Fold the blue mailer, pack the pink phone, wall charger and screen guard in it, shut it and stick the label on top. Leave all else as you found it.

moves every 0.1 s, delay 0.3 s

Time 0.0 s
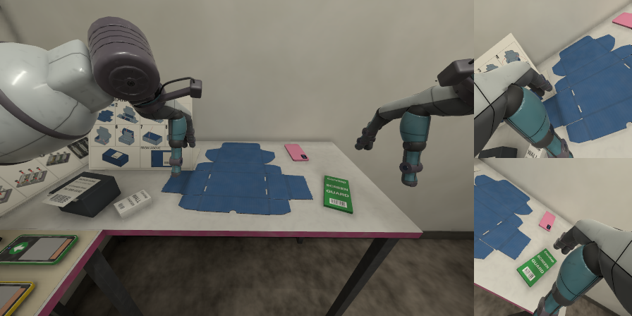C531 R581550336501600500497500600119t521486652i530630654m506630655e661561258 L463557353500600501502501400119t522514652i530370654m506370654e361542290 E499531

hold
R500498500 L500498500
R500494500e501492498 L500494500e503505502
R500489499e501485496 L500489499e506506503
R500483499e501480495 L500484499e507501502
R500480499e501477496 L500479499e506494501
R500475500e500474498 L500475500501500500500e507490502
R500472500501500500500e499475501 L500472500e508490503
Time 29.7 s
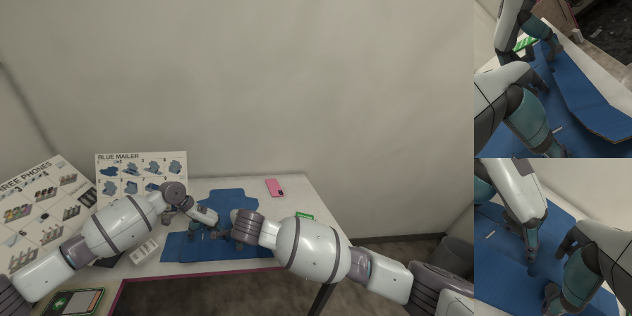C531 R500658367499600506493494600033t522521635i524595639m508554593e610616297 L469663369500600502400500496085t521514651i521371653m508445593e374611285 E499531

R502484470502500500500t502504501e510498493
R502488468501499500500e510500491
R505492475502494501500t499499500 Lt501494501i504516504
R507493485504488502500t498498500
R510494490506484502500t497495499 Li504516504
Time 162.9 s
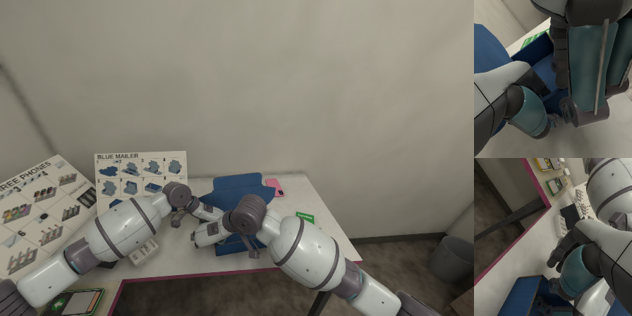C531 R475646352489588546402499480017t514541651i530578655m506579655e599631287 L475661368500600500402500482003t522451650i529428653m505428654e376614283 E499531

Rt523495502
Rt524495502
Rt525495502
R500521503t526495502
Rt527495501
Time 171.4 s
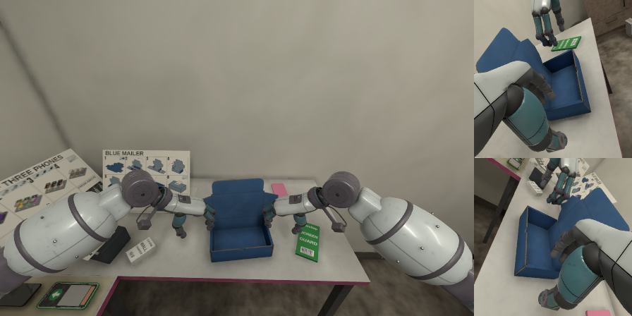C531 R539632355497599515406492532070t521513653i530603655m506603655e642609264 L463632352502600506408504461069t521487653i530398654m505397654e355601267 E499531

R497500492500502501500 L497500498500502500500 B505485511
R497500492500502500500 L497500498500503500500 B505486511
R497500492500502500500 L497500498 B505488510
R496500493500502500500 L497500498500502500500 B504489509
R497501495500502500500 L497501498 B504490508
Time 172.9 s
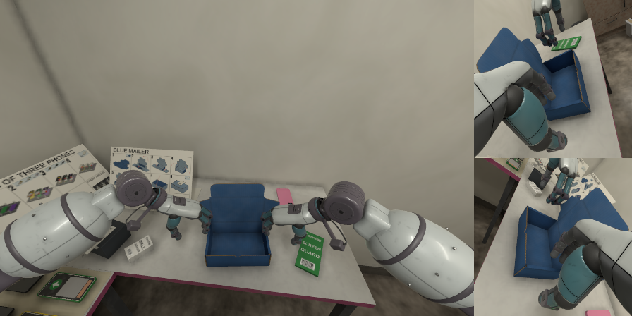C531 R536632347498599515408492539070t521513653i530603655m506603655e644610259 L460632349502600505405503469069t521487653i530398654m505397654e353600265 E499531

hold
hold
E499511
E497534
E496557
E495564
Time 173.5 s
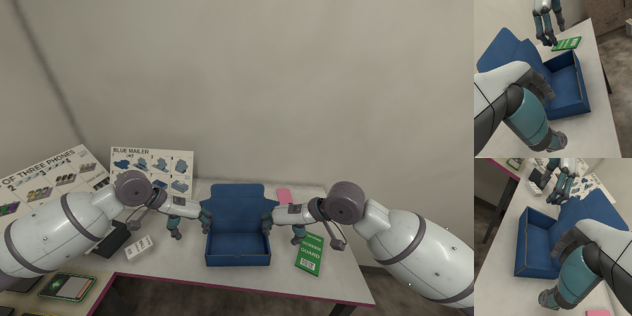C531 R536632347498599515408492539070t521513653i530603655m506603655e644610259 L460632349502600505405503469069t521487653i530398654m505397654e353600265 E499531

E496549
hold
hold
hold
hold
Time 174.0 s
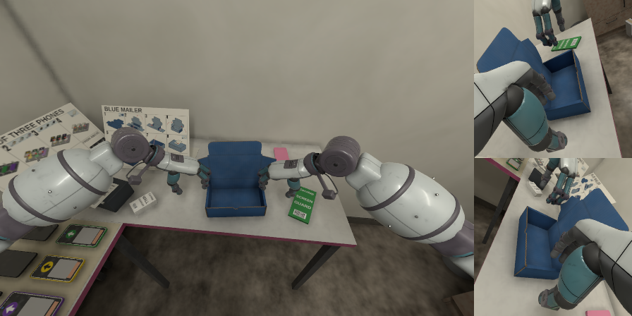C544 R534627350497599515408492538070t521513653i530603655m506603655e644605265 L458627351502600505406503467069t521487653i530398654m505397654e353595264 E498544

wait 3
R501500499 L501500499 B501501500
R503500498 L503500498 B502503500
R505500496 L505500496 B504505500
R507500495 L506500495 B505507500
R508500494 L508500493 B507508500
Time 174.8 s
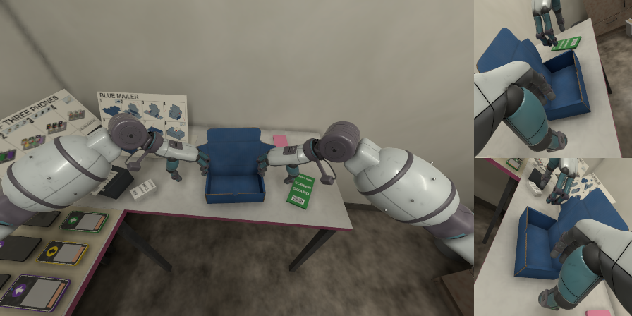C547 R534626350497599515408492537070t521513653i530603655m506603655e644604265 L457626351502600505406503467069t521487653i530398654m505397654e352594265 E498547

R510500492 L510501492 B508510500
R511500491 L512501491 B509511500
R513500491 L512500491 B509512500
R512500491 L512500490 B510512500
R513501490 L512500490 B510512500
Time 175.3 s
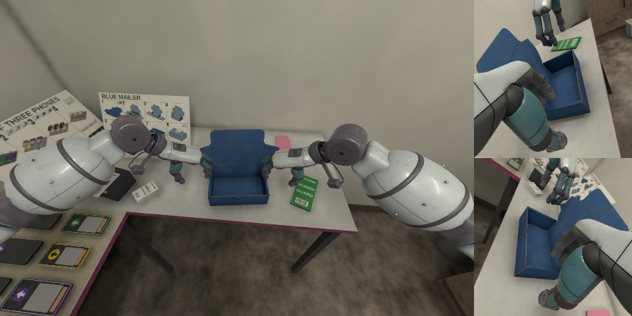C547 R538626347497599515408492537070t521513653i530603655m506603655e648600260 L462627348502600505406503467069t521487653i530398654m505397654e353595265 E498547

R512500491 L513500491 B510512500
R512500491 L513499491 B509512500
R511500491 L511500492 B509511500
R510500492 L509500492 B508510500
R508500494 L508500493 B506508500
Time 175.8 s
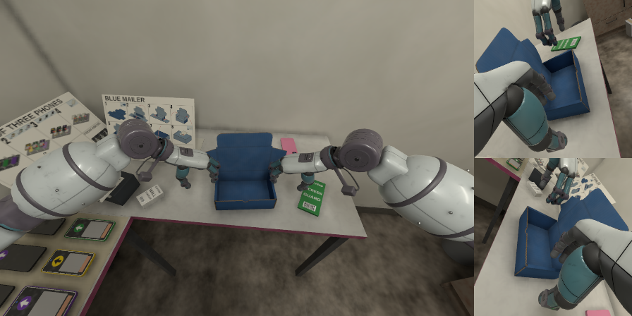C547 R544626343497599515408492537070t521513653i530603655m506603655e654596254 L467627343502600505406503466069t521487653i530398654m505397654e355597266 E498547

R506500496 L506500495 B505506500
R505501496 L504500497 B503504500
L503500498
hold
hold
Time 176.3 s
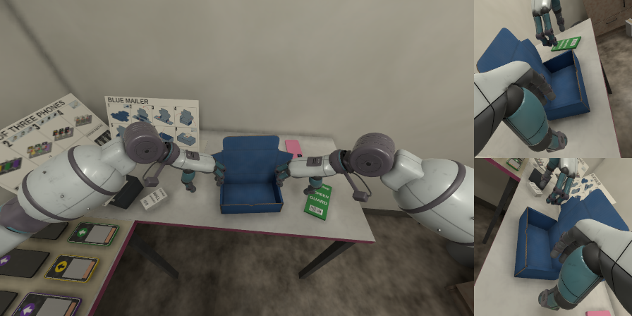C547 R549626339497599515408492537070t521513653i530603655m506603655e658590249 L472627340502600505406504466069t521487653i530398654m505397654e357599266 E498547

hold
hold
R519502506498496499500t500501500
R539504512497492499500t500497500i500503500m500503500
R551505516496490499500t500493500i500507500m500507500
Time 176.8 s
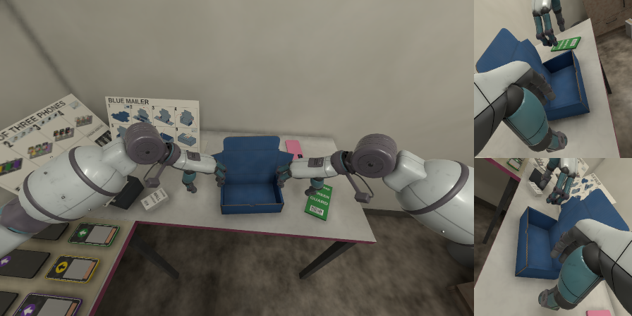C547 R549626339497599515408492537070t521513653i530603655m506603655e659590249 L473627339502600505406503467069t521487653i530398654m505397654e357599267 E498547

R549506517495490499500t500492500i500508500m500508500
R539505524496491499500
R527503532497492499500
R513503541497494499500
R504502548498495498500
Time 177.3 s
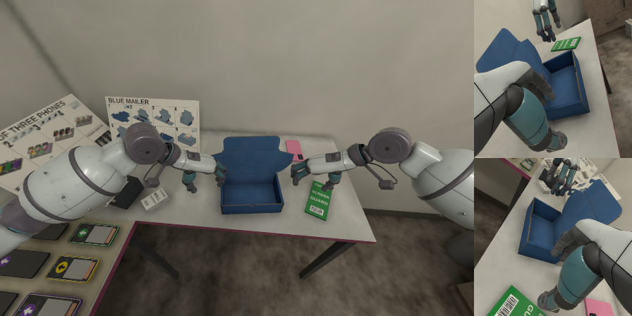C547 R567628344497599510403495526081t521507653i530609655m506609655e662582247 L473627339502600505406504467069t521487653i530398654m505397654e357599267 E498547

R499502552498496498500
R498501553498496498500
R498501553499497498500
R497501552499497498500
R498502552499497499500
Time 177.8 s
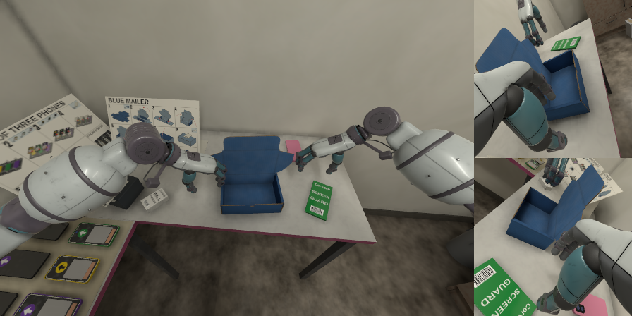C547 R574629365497600505401496515086t521505653i530611655m506611655e652592264 L473627339502600505406503466069t521487653i530398654m505397654e357599267 E498547

R498502553499496499500
R498502553499496498500
R497501552500497498500
R498501551500497498500
R499505548499497498500
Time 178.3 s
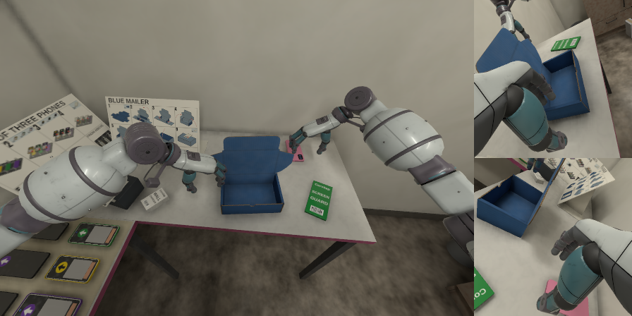C547 R573630394497600501400497507086t521505653i530611655m506611655e630595294 L473627339502600505406503466069t521487653i530398654m505397654e357599267 E498547

R499518535
R499530520500499499500
R500525507501499499500
hold
R500500500
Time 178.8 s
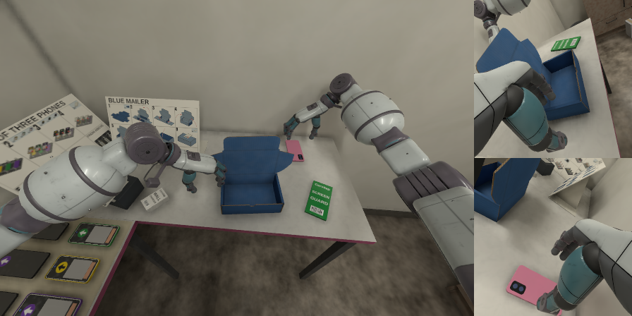C547 R573635416498600499400498502086t521505653i530611655m506611655e612590312 L473627339502600505406503466069t521487653i530398654m505397654e357599266 E498547

hold
hold
hold
R500499501
hold
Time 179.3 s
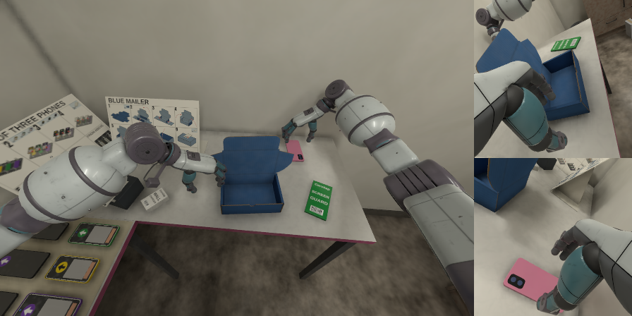C547 R572639417499600500400499502086t521505653i530611655m506611655e611591312 L473627339502600505406503467069t521487653i530398654m505397654e357599267 E498547

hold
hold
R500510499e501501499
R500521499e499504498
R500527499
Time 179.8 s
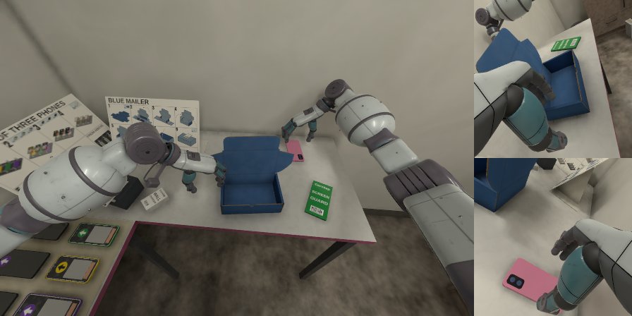C547 R572639418499600500400499502086t521505653i530611655m506611655e611591312 L473627339502600505406503467069t521487653i530398654m505397654e357599267 E498547

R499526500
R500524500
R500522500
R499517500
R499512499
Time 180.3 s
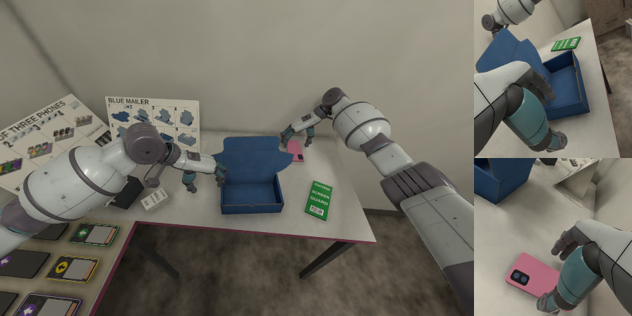C547 R572650417499600500400499502086t521505653i530611655m506611655e609594312 L473627339502600505406503466069t521487653i530398654m505397654e357599267 E498547

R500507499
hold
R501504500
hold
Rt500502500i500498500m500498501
